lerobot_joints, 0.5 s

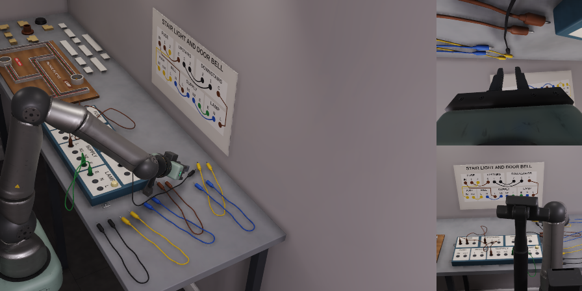R joints -12 9 -31 126 97 38 59, 573 -30 76, 77 35 -53, -41 91 0, 26. Torso joints 344. Base. Camera -151 -1177 1168, 49 64 -59, 83 -55 9
{"j1.pos": -12.1, "j2.pos": 8.9, "j3.pos": -30.8, "j4.pos": 125.6, "j5.pos": 97.0, "j6.pos": 38.1, "j7.pos": 59.2, "grip.pos": 23, "t1.pos": 343.6, "forward.pos": 0.0, "left.pos": 0.0, "turn_left.pos": 0.0}

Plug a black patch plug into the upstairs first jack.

{"j1.pos": -13.5, "j2.pos": 20.5, "j3.pos": -30.2, "j4.pos": 121.3, "j5.pos": 108.8, "j6.pos": 41.8, "j7.pos": 51.8, "grip.pos": 23, "t1.pos": 342.7, "forward.pos": 0.0, "left.pos": 0.2, "turn_left.pos": 0.0}
